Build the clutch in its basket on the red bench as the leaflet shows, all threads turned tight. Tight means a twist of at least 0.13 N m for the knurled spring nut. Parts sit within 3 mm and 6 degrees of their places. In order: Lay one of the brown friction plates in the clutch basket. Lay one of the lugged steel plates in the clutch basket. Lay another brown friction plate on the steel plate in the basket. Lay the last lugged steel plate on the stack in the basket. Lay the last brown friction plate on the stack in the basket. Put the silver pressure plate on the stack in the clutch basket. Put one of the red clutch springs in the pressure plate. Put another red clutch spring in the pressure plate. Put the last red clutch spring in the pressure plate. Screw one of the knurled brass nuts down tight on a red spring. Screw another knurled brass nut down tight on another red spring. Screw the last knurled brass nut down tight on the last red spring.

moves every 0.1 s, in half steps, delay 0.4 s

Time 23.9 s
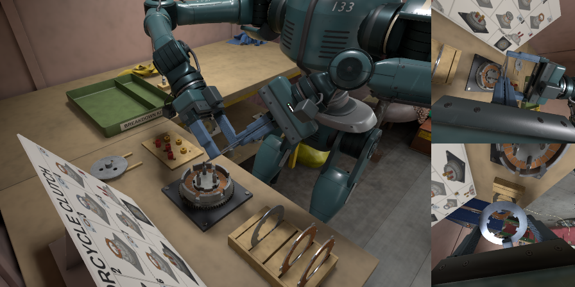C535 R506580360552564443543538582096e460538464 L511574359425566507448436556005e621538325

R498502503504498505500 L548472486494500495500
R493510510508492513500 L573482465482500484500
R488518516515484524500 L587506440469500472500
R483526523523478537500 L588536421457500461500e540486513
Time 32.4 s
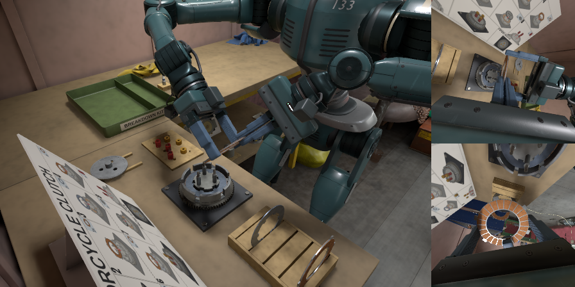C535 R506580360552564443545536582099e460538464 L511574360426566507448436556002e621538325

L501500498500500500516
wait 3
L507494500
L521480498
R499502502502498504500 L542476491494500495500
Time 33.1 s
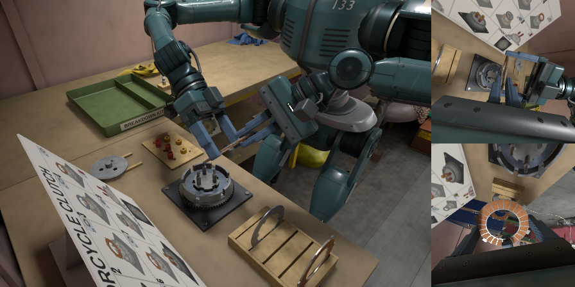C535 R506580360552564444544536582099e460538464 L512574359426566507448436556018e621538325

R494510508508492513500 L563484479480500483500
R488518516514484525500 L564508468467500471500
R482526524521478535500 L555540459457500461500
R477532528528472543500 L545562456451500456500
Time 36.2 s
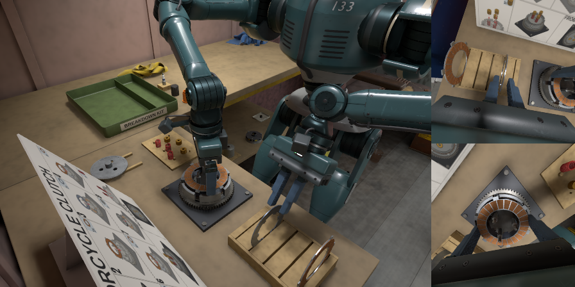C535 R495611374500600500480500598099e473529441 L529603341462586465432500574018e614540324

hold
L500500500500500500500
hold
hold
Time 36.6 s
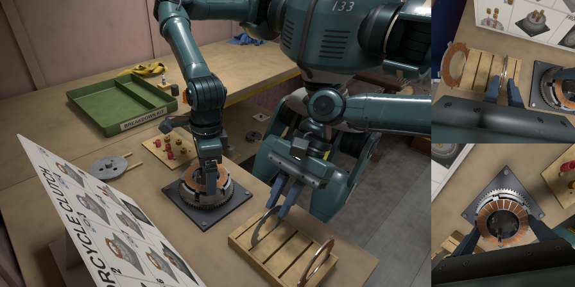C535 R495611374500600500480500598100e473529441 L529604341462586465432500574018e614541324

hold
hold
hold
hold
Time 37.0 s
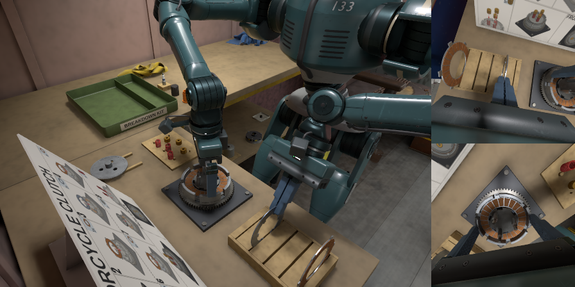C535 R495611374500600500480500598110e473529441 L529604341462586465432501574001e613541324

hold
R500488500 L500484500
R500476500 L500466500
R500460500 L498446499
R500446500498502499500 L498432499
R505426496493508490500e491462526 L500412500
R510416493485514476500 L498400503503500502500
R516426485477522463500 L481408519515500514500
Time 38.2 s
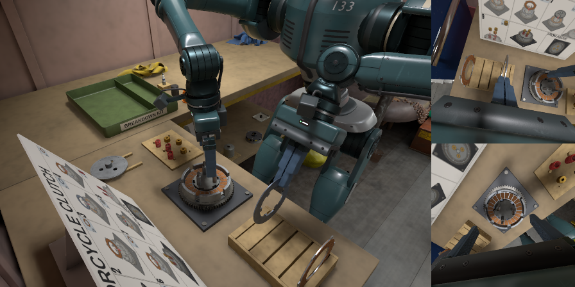C535 R496594373508600494485507599110e471521446 L529583341462586466433499574001e616532325

R517460480470528453500e479536552 L458504546539500534500
R511466486476522462500e485530544 L468504536530500527500
R508474489483516475500 L479502525520500520500
R505488494492508487500 L489500512510500510500
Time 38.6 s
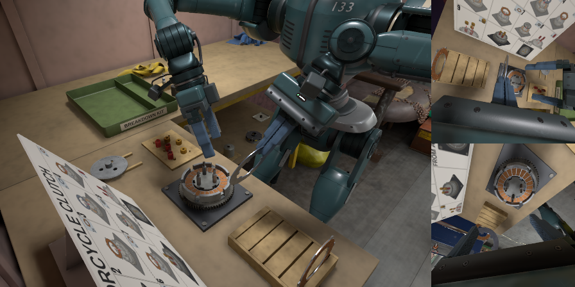C535 R500583369538586467514530594110e462527460 L519574351442580489437463569001e619533325

R501496498
R500500500498500499500
hold
hold
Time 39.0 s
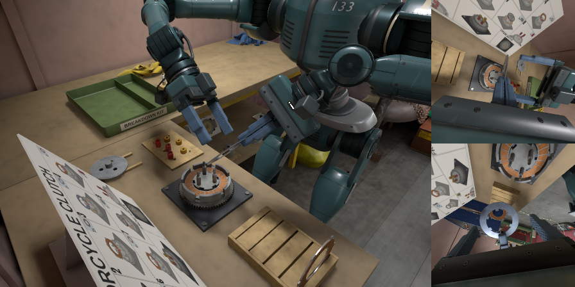C535 R502576366551566445540538583110e459534470 L512574359426567506447437557001e621539325

hold
R508512486501502498500
R516522472502504497500
R517524470 L500500500
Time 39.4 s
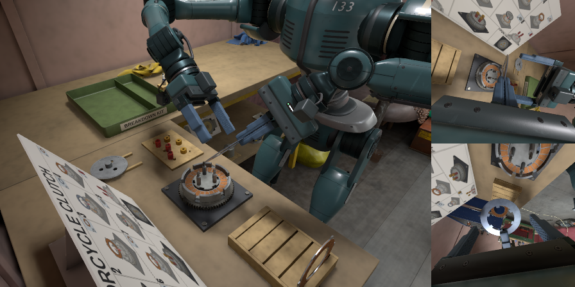C535 R502575366552564443542539582110e459535470 L512574360426566507448436556001e621539325

R514518478
R508510489
hold
hold
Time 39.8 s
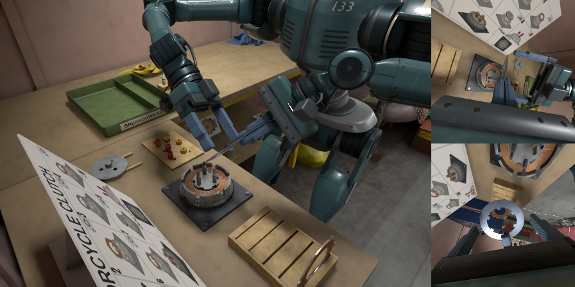C535 R505579361552564443543537582110e460536465 L512574359426567507448436556001e621539325

R502500501501500498481
hold
R500500500500500500500
hold
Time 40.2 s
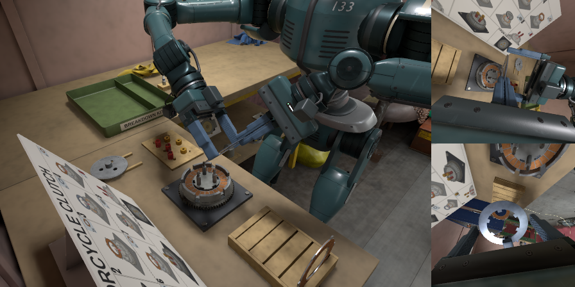C535 R506580360552564443544537582110e460537464 L512574360426567507448436556001e621539325

hold
hold
R500500500500500500490
hold
hold
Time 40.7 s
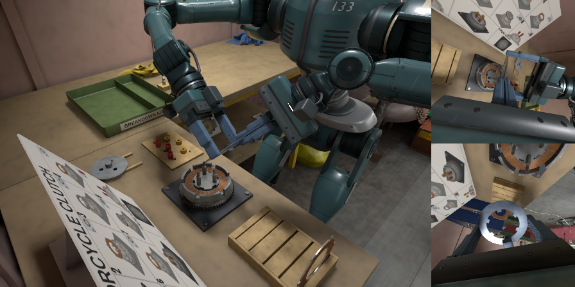C535 R506580360552564443544537582097e460537464 L512574360426566507448436556001e621539325

hold
hold
L500500500500500500517
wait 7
L508494499
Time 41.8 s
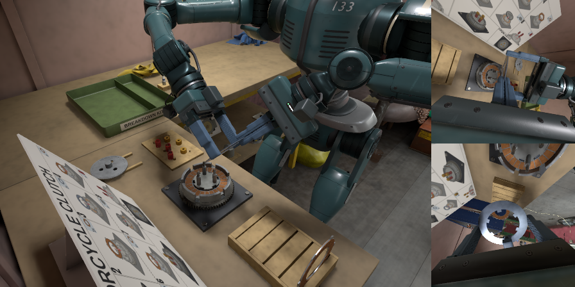C535 R506580360552564443544537582096e460537464 L512574360426567507448436556002e621539325

L521480498
R498504503504496505500 L544472488495500496500
R493510510508492513500 L569472471489500492500
R488518516514486525500 L582492449479500482500
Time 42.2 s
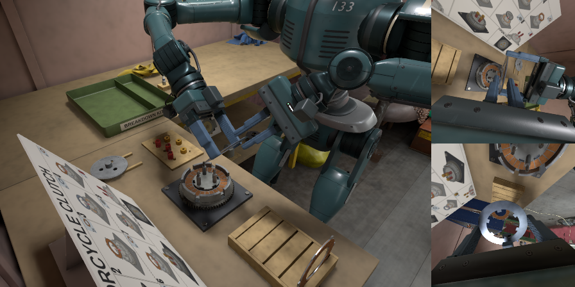C535 R506580360552564443544537582096e460537464 L511574360426567507448436556018e621539325

R483526523523478537500 L585522429469500472500
R477532528528472543500 L583542415461500466500
R475536531530468547500 L584548410460500463500e543496517
R472534534530468550500 L581548413460500463500
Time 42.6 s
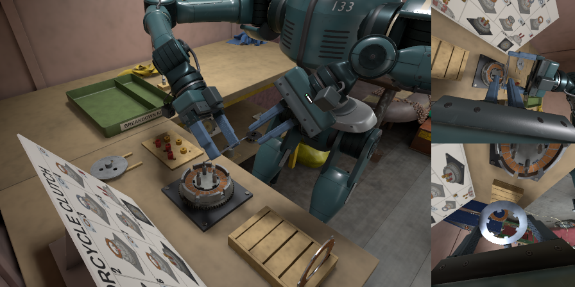C535 R505581361551567447540536584096e461536463 L521569357428569504446440559018e630537327

R471532533532468551500 L578546418461498466500
R470540530530470547500 L563548435469498475500
R474554525526474542500e534484451 L536552462482500484500
R481562519517482530500e526498462 L515546484
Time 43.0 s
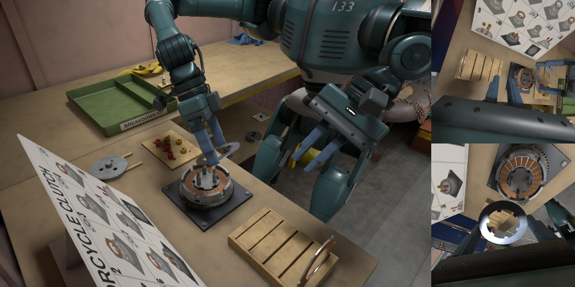C535 R501588367536588470512527595096e464528455 L539576340445582485436470571018e642536331

R491558508509490514500 L504536495497500498500
R498548503 L501522498
R500538500 L499510502
R502526501
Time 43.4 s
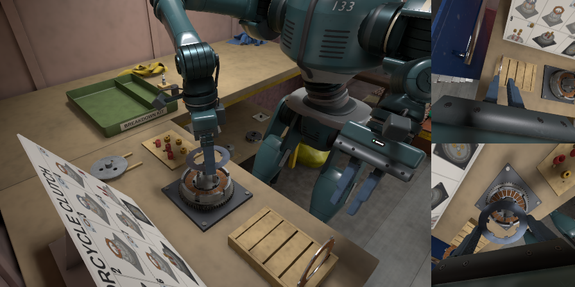C535 R495599374503600497482503598096e473522443 L552588326462586466433499574018e647538333

hold
hold
hold
hold
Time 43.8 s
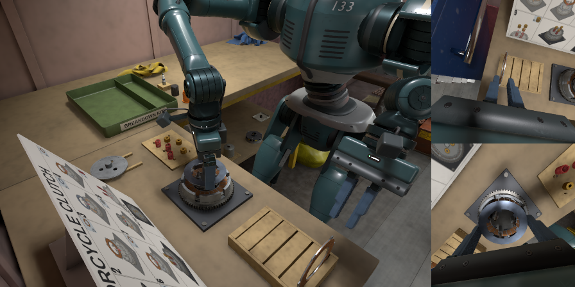C535 R494609374500600500480500598096e473527441 L552592326462586465432500574018e647539333

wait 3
R500504500 L492516494
R500506500500498500500 L486532489
R500508500 L484540485
R500506500 L482540484
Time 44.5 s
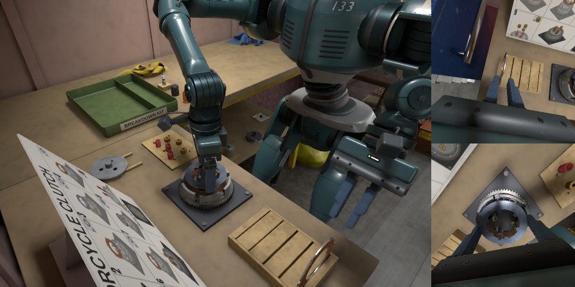C535 R494610374500600500480500598096e473527441 L552592326462586465432500574018e647539333

R500504500 L485534486
L490524490
L496512495
L498504499
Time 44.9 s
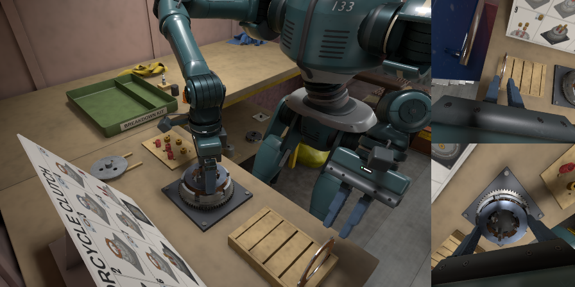C535 R494611374500600500479500598096e473528441 L550597324462586465432500574018e644540332

hold
R500500500500500500514 L500500500500500500482
hold
hold
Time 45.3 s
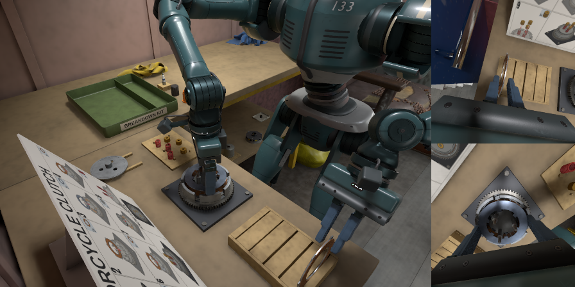C535 R494611374500600500479500598096e473528441 L547603321462586465432500574018e641542330

hold
hold
hold
hold
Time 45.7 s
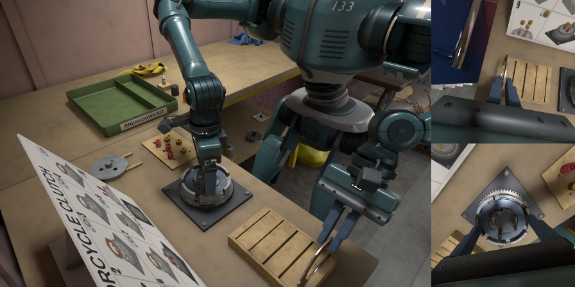C535 R494611374500600500479500598108e473528441 L547603321462585465432500574006e641542330

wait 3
R500490500 L500484500
R500476500 L500466500
R500460500 L500444500
R501446498498502499500 L498426499
R505428496493508490500 L497406500
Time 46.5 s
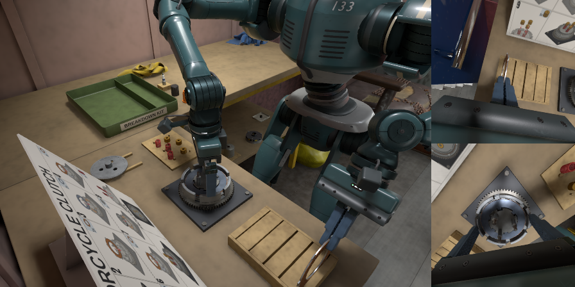C535 R494611374500600500479500598110e473528441 L547603321462586465432500574002e641542330

R510416493487514478500 L494398505502500501500
R517428487477522463500 L470412530513498510500e485470494
R520446483470530453500e462514561 L444438558523498519500e468474489
R520458480466534448500e461528566 L424472578530500527500e461490486
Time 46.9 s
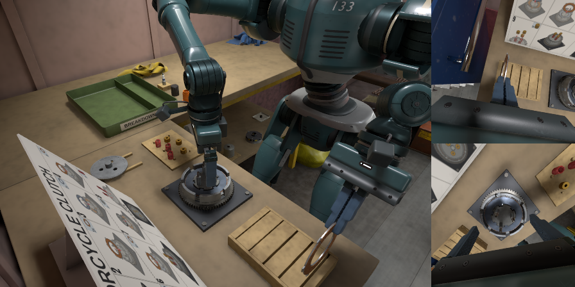C535 R495601374501600498480502598110e473524442 L547589321462586465432500574002e643539331

R519458477466534448500 L415498591536502532500e458502486
R520458480468530449500 L413508595538502533500
R516458482470528453500 L415506591538500533500
R511466486477524463500 L424504583533500529500
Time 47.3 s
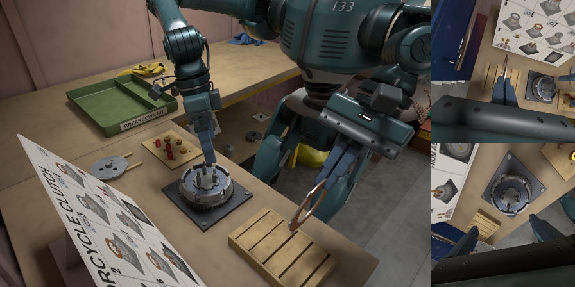C535 R498587371527594478501522597110e466522453 L539572330454585474433485572002e639534330

R508478489485516474500 L436504570528500526500
R505488494491508486500 L452504552521502518500
L467502535515502514500
L484500518
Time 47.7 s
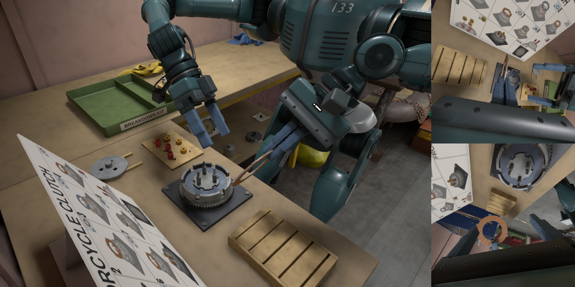C535 R501577367549572450534537586110e460531466 L521574349435576496440452564002e629535326

L496500505503500502500
hold
hold
hold
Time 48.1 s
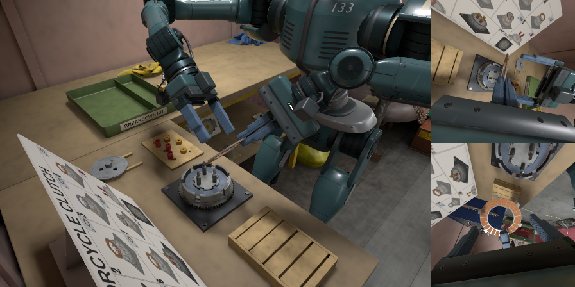C535 R502575366552564444542539582110e459535470 L511574359426567507448436556002e621540325

R509512484502502497500
R516524472504504495500e507502470
R517526470502504497500
R513518480
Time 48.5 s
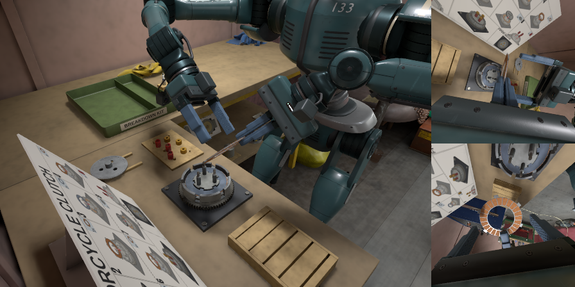C535 R502575366552564444542539582110e459535470 L511574360426567507448436556002e621540325

R509512492500502500500
hold
hold
hold
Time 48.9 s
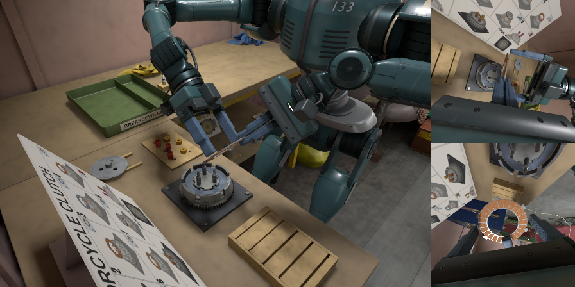C535 R505580360552564444544536582110e460536464 L511574359426567507448436556002e621540325

R500500500500500500484
hold
hold
L500500500
hold
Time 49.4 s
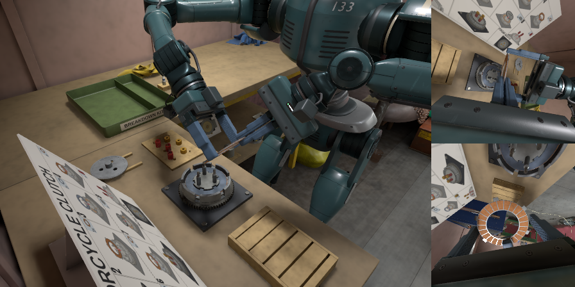C535 R506580360552564443545536582110e460536464 L511574359426567507448436556002e621540325

hold
R500500500500500500493
R500500500500500500504
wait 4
L500500500499500502516
hold
hold
hold
L508494499
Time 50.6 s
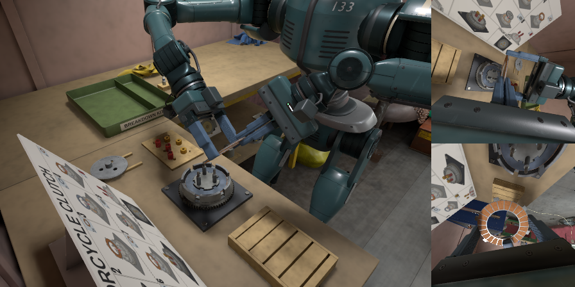C535 R506580360552564443545536582099e460536464 L511574360426567507448436556002e621540325

L524480498
R498502503504496505500 L547470487498500493500
R494510508508490513500 L571468475491502481500
R489518514515484524500 L588484455481504466500
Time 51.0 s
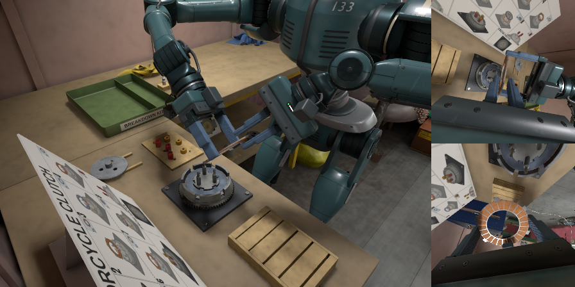C535 R506581360552564443545536582099e460536464 L511574360425566507448436556018e621540325

R483526523521478535500 L595508439472506450500
R479532529527472545500 L597522430470508440500
R473534533532468548500 L595524429471508439500e502480501
R472532531533466549500 L584520437474508448500e499484502
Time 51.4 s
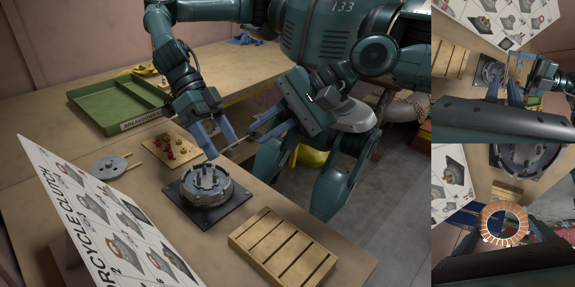C535 R505582361550569448538535585099e461534462 L524568356432573504443443560018e632535327

R472532531530466550500 L564514450478506459500e496490499
R473540530527470547500 L538510469487504473500e494496498
R474552528526474542500 L515504486494500488500e496494499
R481560519519480531500
